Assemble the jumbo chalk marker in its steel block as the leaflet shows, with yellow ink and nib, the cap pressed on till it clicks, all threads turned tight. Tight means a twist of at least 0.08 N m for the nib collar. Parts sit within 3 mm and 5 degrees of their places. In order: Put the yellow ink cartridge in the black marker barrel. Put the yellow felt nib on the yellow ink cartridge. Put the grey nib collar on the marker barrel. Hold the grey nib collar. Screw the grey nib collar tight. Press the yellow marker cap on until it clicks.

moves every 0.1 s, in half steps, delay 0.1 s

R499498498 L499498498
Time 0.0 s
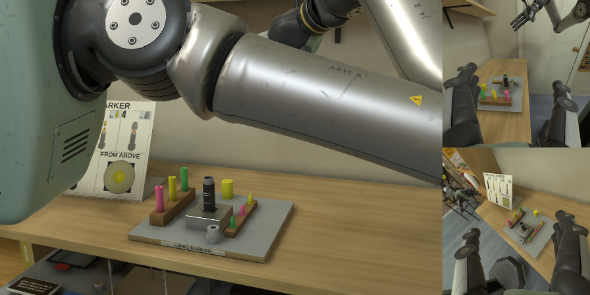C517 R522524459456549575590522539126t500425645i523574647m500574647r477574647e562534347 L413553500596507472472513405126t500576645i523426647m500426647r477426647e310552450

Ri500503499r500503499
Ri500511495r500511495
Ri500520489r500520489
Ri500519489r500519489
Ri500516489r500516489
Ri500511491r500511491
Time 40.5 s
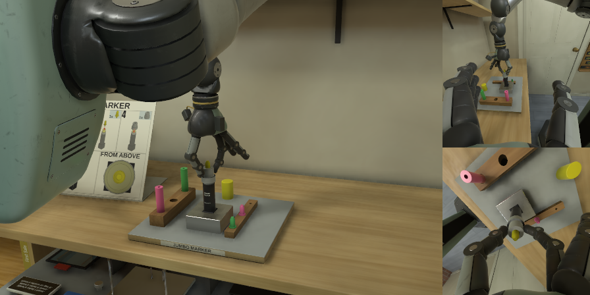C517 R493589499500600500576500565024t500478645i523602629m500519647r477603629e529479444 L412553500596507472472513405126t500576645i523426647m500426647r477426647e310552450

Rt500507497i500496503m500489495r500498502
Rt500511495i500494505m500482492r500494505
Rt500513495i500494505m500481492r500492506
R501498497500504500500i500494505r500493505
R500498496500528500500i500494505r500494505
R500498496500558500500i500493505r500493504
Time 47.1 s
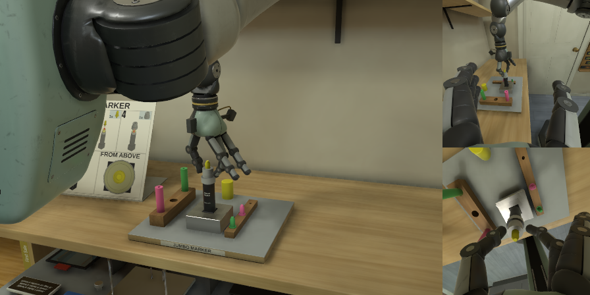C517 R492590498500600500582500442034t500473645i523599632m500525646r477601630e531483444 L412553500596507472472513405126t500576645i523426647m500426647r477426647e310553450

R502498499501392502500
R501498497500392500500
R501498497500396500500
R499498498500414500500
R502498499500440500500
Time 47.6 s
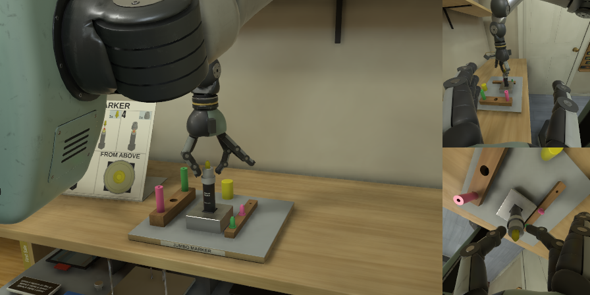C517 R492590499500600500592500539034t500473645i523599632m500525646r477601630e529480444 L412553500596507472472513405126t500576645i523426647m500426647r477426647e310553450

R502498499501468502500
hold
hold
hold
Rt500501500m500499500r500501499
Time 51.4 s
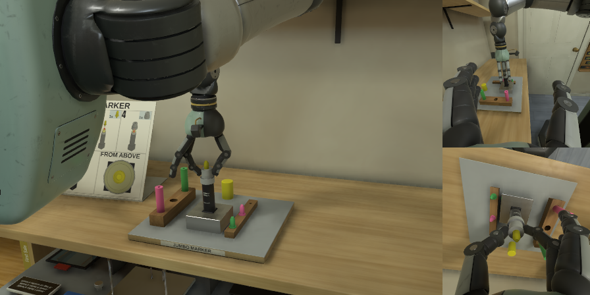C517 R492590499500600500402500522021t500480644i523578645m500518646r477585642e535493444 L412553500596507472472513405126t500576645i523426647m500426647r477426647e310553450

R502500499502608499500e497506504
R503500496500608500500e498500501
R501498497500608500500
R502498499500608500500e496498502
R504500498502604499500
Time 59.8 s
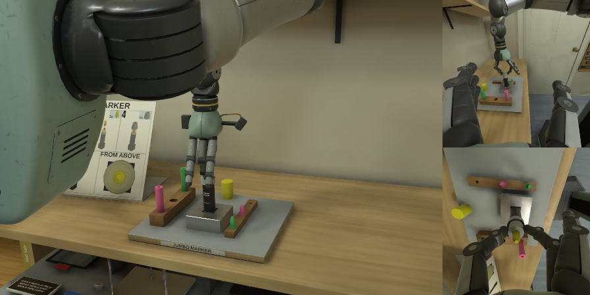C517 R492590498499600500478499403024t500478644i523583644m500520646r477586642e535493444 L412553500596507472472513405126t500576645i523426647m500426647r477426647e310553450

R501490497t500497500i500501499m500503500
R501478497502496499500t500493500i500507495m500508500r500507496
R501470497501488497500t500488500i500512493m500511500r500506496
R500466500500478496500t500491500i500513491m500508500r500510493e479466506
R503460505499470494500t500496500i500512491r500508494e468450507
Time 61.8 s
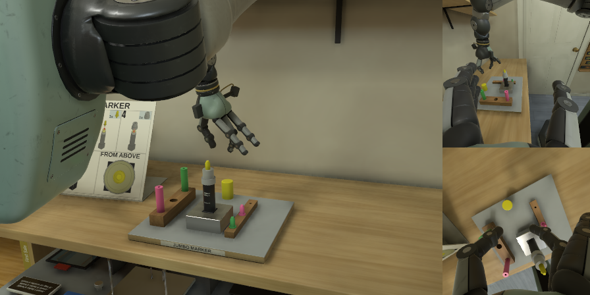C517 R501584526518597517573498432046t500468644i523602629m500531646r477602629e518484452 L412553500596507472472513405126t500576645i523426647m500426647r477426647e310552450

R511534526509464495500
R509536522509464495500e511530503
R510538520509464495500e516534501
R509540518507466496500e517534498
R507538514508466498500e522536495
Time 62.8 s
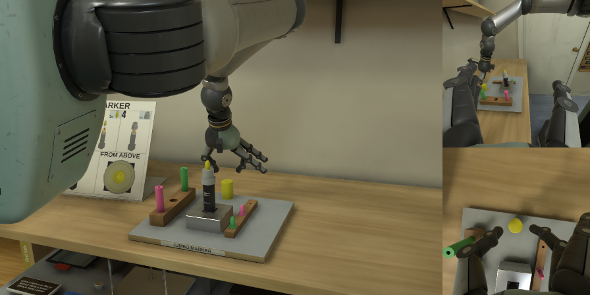C517 R504604537509592537599497484046t500468644i523602629m500531646r477602629e528501450 L412553500596507472472513405126t500576645i523426647m500426647r477426647e310553450

R501502497
hold
hold
R499510498
R500522500500498500500
R500536500
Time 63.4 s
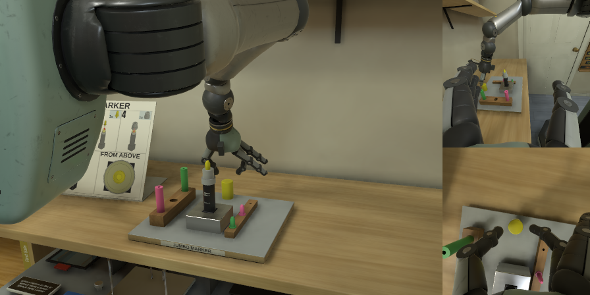C517 R504605537507592538599498486046t500468644i523602629m500531646r477602629e529503450 L412553500596507472472513405126t500576645i523426647m500426647r477426647e310553450

R502542499
R500536496
R501522497
R501508497
hold
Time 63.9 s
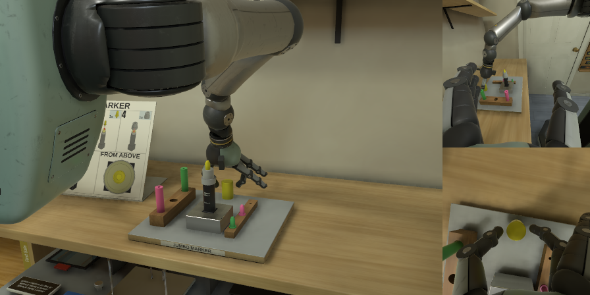C517 R504615537507592538599498487046t500468644i523602629m500531646r477602629e527509451 L412553500596507472472513405126t500576645i523426647m500426647r477426647e310553450

hold
R501498497
Rm500499500
Rt500504500m500496500
hold
Rm500496500
Rt500504500m500496500
Rt500504501m500496501
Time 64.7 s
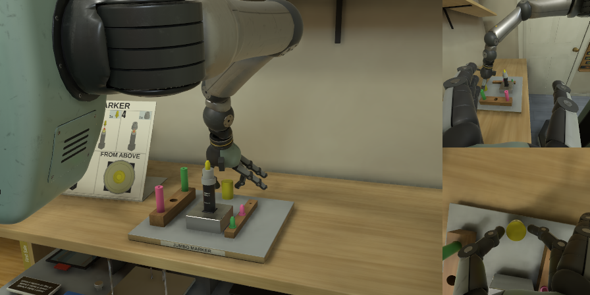C517 R504615537507592538599498487039t500471644i523602629m500527646r477602629e527509451 L412553500596507472472513405126t500576645i523426647m500426647r477426647e310553450

Rt500504501m500496501
Rt500504500m500495500
Rt500505500m500494500
Rt500501500m500499500
Rt500510497i500499501m500485495r500498502
Rt500519493i500496504m500472487r500495504
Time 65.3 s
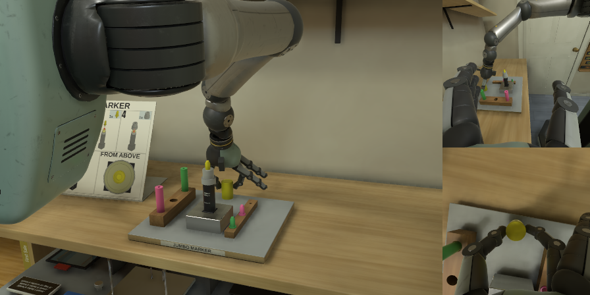C517 R504615537507592538599498487029t500475645i523602629m500522647r477602629e527509451 L412553500596507472472513405126t500576645i523426647m500426647r477426647e310553450

R501496497t500526489i500493506m500463480r500494505
R501488497t500525489i500493506r500494505
R500474496t500525489i500493505m500464481r500494505
R496454484i500493505r500493505
R494438471r500493504
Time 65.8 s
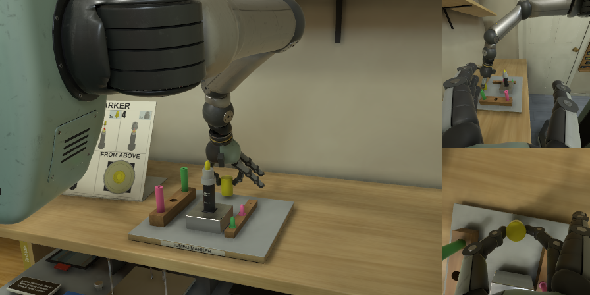C517 R504611536507592538599498487025t500477644i523593637m500520646r477594636e527507451 L412553500596507472472513405126t500576645i523426647m500426647r477426647e310553450

R493424459500498500500i500494504r500493504
R489416447i500495503r500493504
R485414440500498500500r500493504
R484420434i500497502r500493504
R483422432498498501500i500497502r500493503
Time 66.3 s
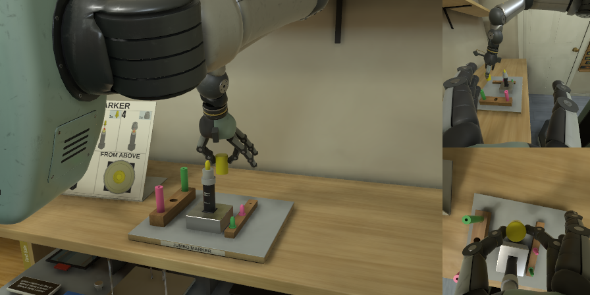C517 R500590524507592539599497489025t500477644i523586642m500520646r477583642e536493443 L412553500596507472472513405126t500576645i523426647m500426647r477426647e310553450

R482424430
R481428427498498501500i500500499
R482434424498496501500
R482446426i500499500e513462469
R483464432i500495502
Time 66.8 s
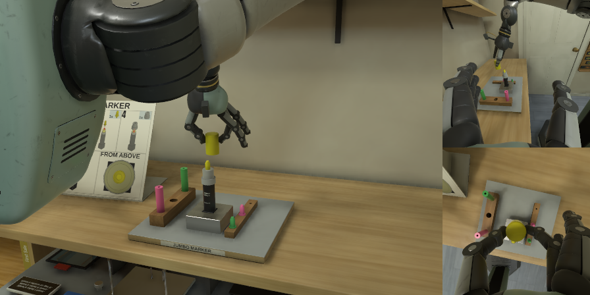C517 R495571505505592539600498492025t500477644i523584642m500520646r477577645e544482432 L412553500596507472472513405126t500576645i523426647m500426647r477426647e310553450

R486490446
R489512461499498498500
R495520478
R499518489
R500510496498500501500
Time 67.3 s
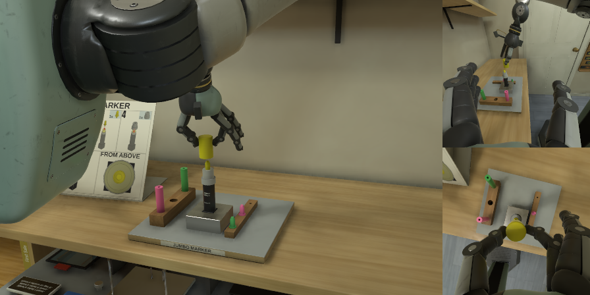C517 R492571494506592539600497492025t500477644i523579644m500520646r477577645e546478429 L412553500596507472472513405126t500576645i523426647m500426647r477426647e310552450

hold
hold
hold
R501500502504500500500
R504502507506500499500
R505504511510500497500
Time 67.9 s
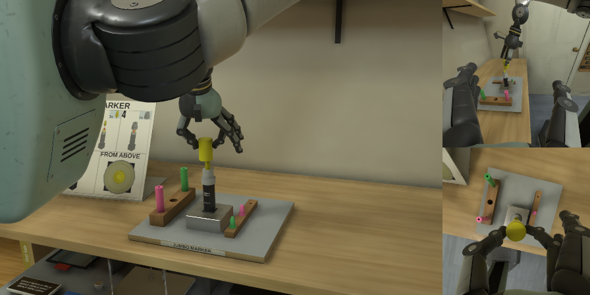C517 R492572494506592539600497492025t500477644i523579644m500520646r477577645e546479429 L412553500596507472472513405126t500576645i523426647m500426647r477426647e310552450

R504504512513500498500
R500510509511500499500
R501516506509500500500
R501520502
R502522499
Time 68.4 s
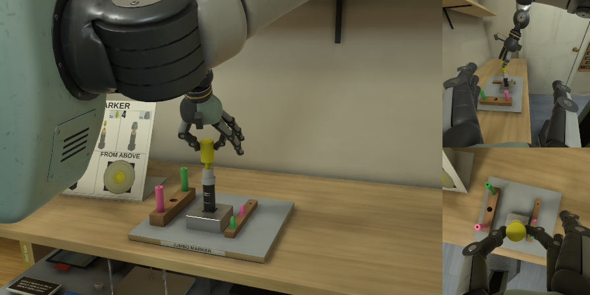C517 R493575498507588547600496492025t500477644i523579644m500520646r477577645e546482430 L412553500596507472472513405126t500576645i523426647m500426647r477426647e310552450

R501516497
R500510496
R500506496
R501504497
R501506497
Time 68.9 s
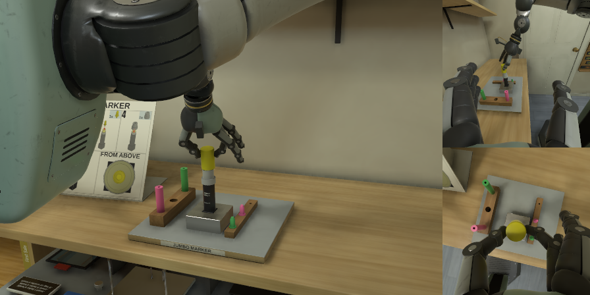C517 R493579498507588548600497492025t500477644i523579644m500520646r477577645e546485431 L412553500596507472472513405126t500576645i523426647m500426647r477426647e310552450

R501508497
hold
hold
R503496496
R503486496
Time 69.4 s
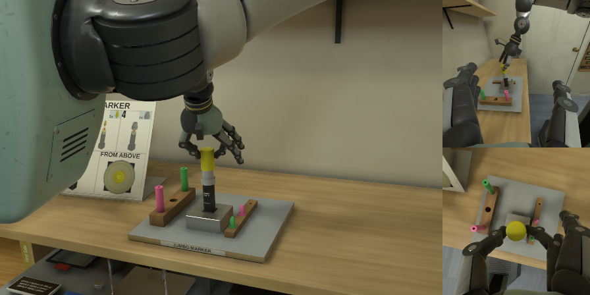C517 R493580498507587548600497492025t500478644i523579644m500520646r477577645e546485431 L412553500596507472472513405126t500576645i523426647m500426647r477426647e310552450

R501476497
R500468496
R500468491e496478493
R499476485
R498486483
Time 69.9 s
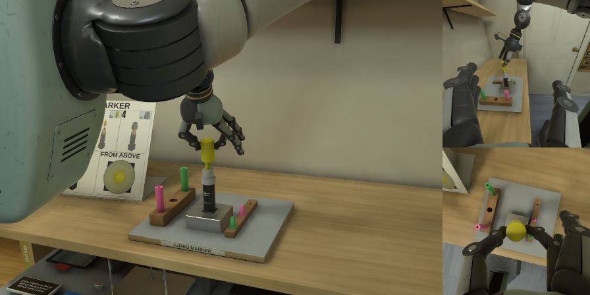C517 R493573497507587548600497492025t500478644i523579644m500520646r477577645e547482429 L412553500596507472472513405126t500576645i523426647m500426647r477426647e310552450

R501492484
R502496490
hold
hold
R500500504
R502504513499500498500
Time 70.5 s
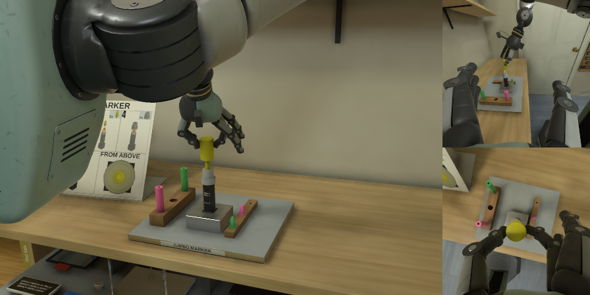C517 R493572495507588548600497492025t500478644i523579644m500520646r477577645e547480428 L412553500596507472472513405126t500576645i523426647m500426647r477426647e310552450

R502514513
R501522511
R500522504
R501520497
R502514495
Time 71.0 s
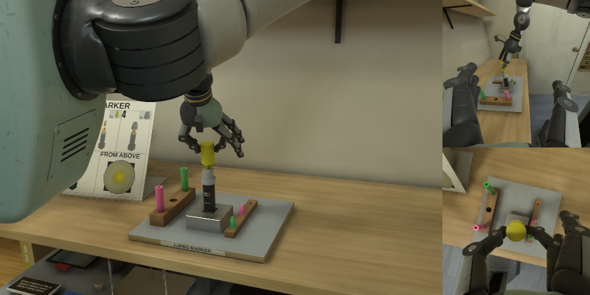C517 R493576498508588547600496492025t500478644i523579644m500520646r477577645e546483431 L412553500596507472472513405126t500576645i523426647m500426647r477426647e310552450

R501510497
R501506497
R501506497
R501506497
R501506497
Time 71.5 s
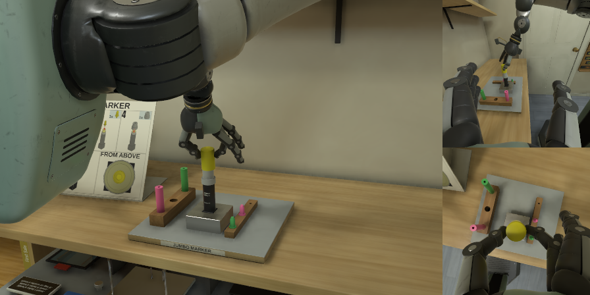C517 R493580498507588547600496492025t500478644i523579644m500520646r477577645e546485431 L412553500596507472472513405126t500576645i523426647m500426647r477426647e310552450

hold
hold
R503498496
R503488496
R501474497
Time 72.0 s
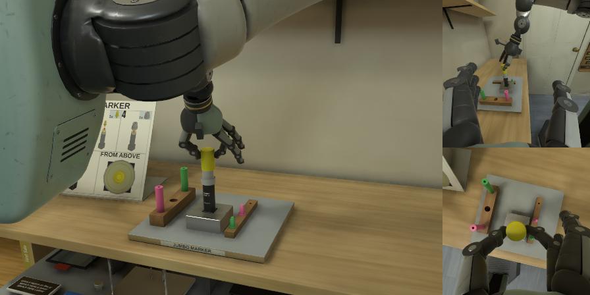C517 R493579498507588547600496492025t500478644i523579644m500520646r477577645e546485431 L412553500596507472472513405126t500576645i523426647m500426647r477426647e310552450

R500466496
R499470489
R499476485
R500484482
R499494485
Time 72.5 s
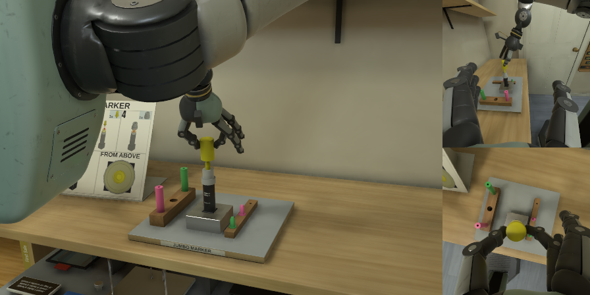C517 R493573496507588548600496492025t500478644i523579644m500520646r477577645e547481429 L412553500596507472472513405126t500576645i523426647m500426647r477426647e310552450

R500498491
hold
hold
R501498502496500502500
R502500508492500502500
R502506513490500503500
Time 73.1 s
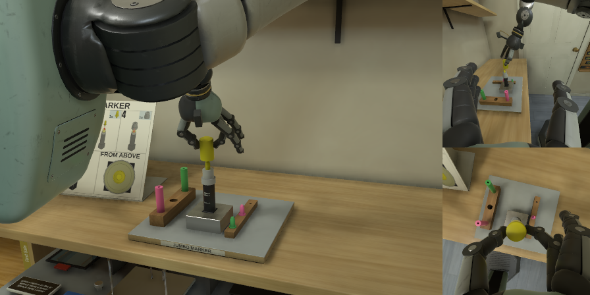C517 R492572495507588547600496492025t500478644i523579644m500520646r477577645e547481428 L412553500596507472472513405126t500576645i523426647m500426647r477426647e310552450

R500512513488500504500e490502512
R500520509e492504511
R501524502
R503522496500500500500
R503516496
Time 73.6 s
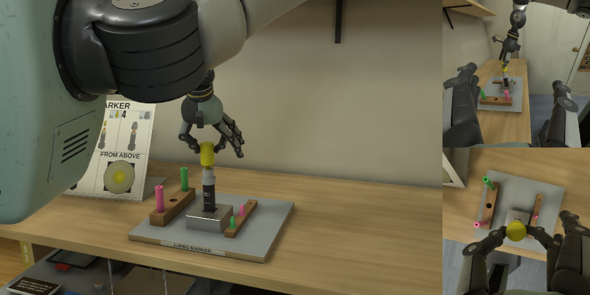C517 R493577498505592540600498492025t500478644i523579644m500520646r477577645e545482431 L412553500596507472472513405126t500576645i523426647m500426647r477426647e310553450

R501510497
R501506497
R501506497
R501508497
hold
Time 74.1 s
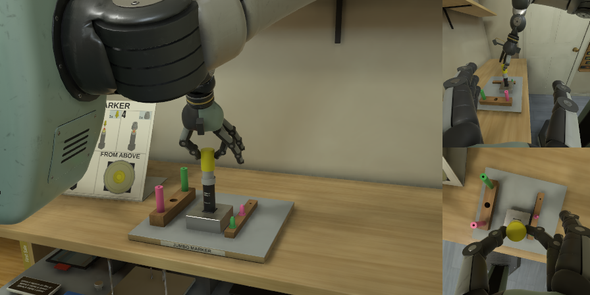C517 R493580498505592540600498492025t500478644i523579644m500520646r477577645e545484432 L412553500596507472472513405126t500576645i523426647m500426647r477426647e310553450

hold
hold
R501508497
R501516497
R501518497
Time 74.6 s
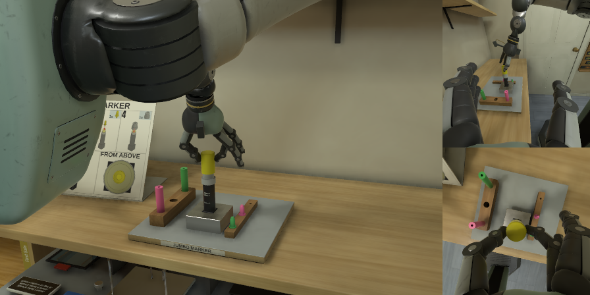C517 R493582498505592540600498492025t500478644i523579644m500520646r477577645e545485432 L412553500596507472472513405126t500576645i523426647m500426647r477426647e310553450

R499516498
R499514498
R501510497
R503514496
R503516496
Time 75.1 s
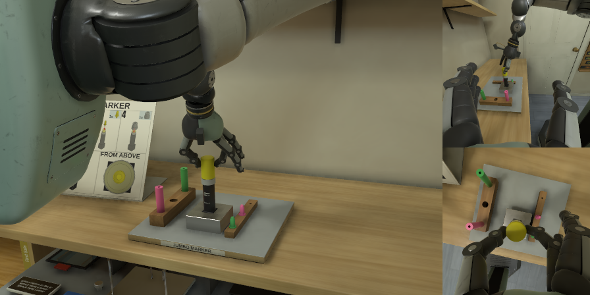C517 R492585498505591541600498492025t500478644i523579644m500520646r477577645e545487433 L412553500596507472472514405126t500576645i523426647m500426647r477426647e310553450

hold
hold
R503508496
R503502496
R503496496
R503490496
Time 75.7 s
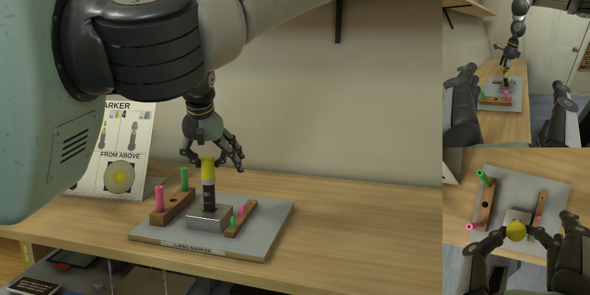C517 R493585498505591540600498492025t500478644i523579644m500521646r477577645e545487433 L412553500596507472472513405126t500576645i523426647m500426647r477426647e310553450

R501486497
R501484497
hold
hold
hold
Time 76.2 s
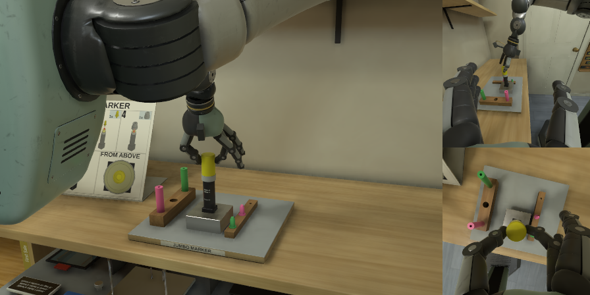C517 R493583498505592540600498492025t500478644i523579644m500521646r477577645e545486432 L412553500596507472472513405126t500576645i523426647m500426647r477426647e310553450

R499498498
hold
R500500496
R500502496
R501506497
R502506499
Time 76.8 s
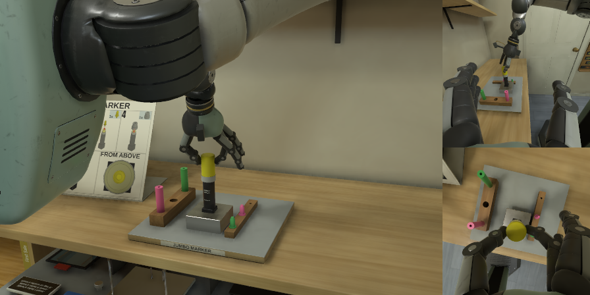C517 R493583498505592540600498492025t500478644i523579644m500521646r477577645e545486433 L412553500596507472472513405126t500576645i523426647m500426647r477426647e310553450

R501506497
R501504497
hold
hold
Rt500518493i500499501m500471487
Rt500506498i500499500m500489497
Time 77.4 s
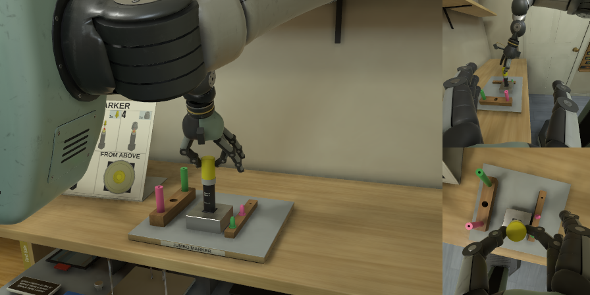C517 R493585498505592540600498492026t500477644i523579645m500521646r477577645e545487433 L412553500596507472472513405126t500576645i523426647m500426647r477426647e310553450

Rt500499500i500500499m500500501
R501498497500502500500i500501500m500501500
Ri500501500
R499496498t500500499m500500499
R501488497t500497500i500501499m500502500r500502499
R501474497500498500500t500492500i500509495m500507499r500510495
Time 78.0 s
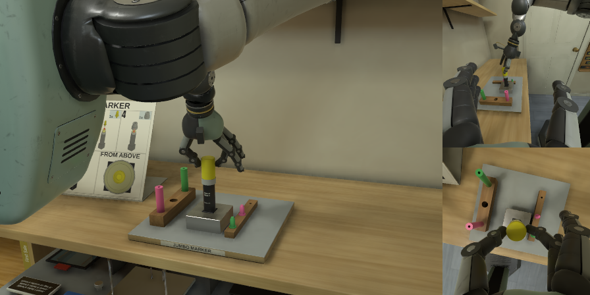C517 R493584498506592540600497491031t500475644i523579644m500523647r477577645e545487433 L412553500596507472472513405126t500576645i523426647m500426647r477426647e310553450

R500448496t500488501i500514492m500511500r500514493
R501428488i500514492m500509500r500517490e501458479
R498420470t500495500i500512492r500515490e507454470
R498422452t500498500i500510493r500511492e510458463
R497440445i500507494e512468467
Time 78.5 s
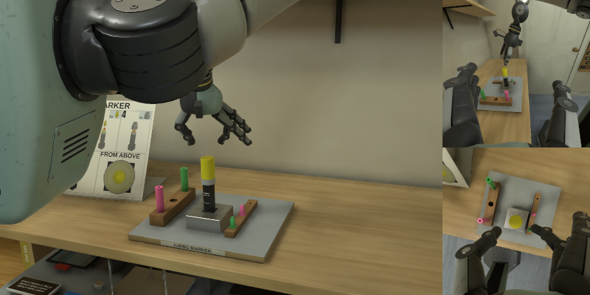C517 R492568494505592540600498492051t500465645i523596634m500534646r477598633e546478428 L412553500596507472472513405126t500576645i523426647m500426647r477426647e310553450

R499456449r500503497e511476472
R500472464i500502498
R499482480r500501499
R500490491i500501499r500504497
hold
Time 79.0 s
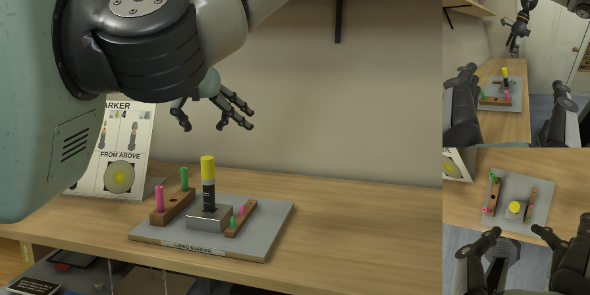C517 R492559484505591540600497492052t500464645i523602630m500534646r477600632e548472421 L412553500596507472472513405126t500576645i523426647m500426647r477426647e310552450

Rr500502498
hold
hold
hold
hold
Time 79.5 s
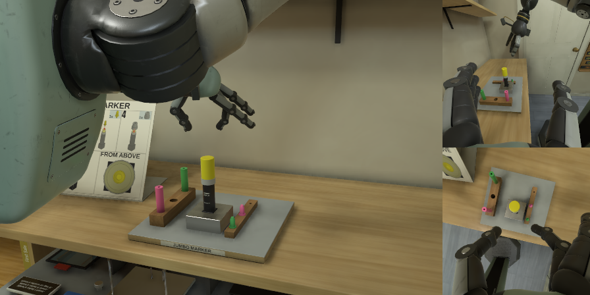C517 R492559484505592540600497492052t500464645i523602629m500534646r477603629e549472420 L412553500596507472472513405126t500576645i523426647m500426647r477426647e310552450

hold
hold
hold
hold
hold
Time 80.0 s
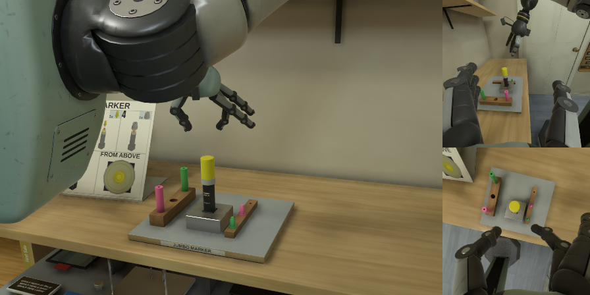C517 R492559484505592540600497492052t500464645i523602629m500534646r477603629e549472420 L412553500596507472472513405126t500576645i523426647m500426647r477426647e310552450

done
